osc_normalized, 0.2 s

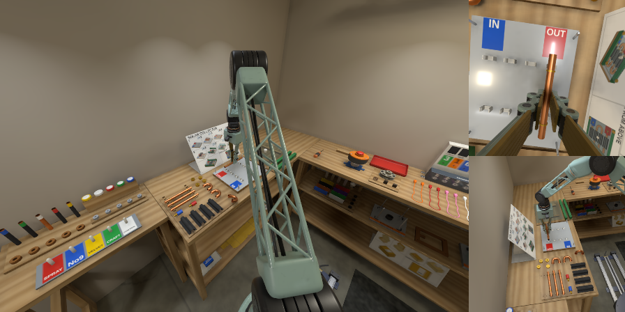R 752 -558 92, 0 0 -100, 100 -2 0, 14. Base. Camera 43 147 759, 60 -60 -53, -71 -71 0

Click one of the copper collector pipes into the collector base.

[0.011, 0.000, -0.028, 0.000, 0.000, 0.000, 1.00, 0.000, 0.000, 0.000]
